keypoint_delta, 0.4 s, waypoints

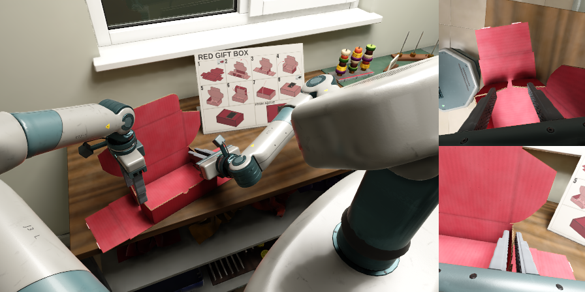R -83 689 732, -57 42 70, 77 0 63, 14. L -239 670 560, 0 100 1, -62 -1 79, 67. Base. Camera 751, 0 67 74, 100 0 0

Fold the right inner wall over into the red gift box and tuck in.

R508422506540580457541580456 L500510499498500503503499496 B500500500
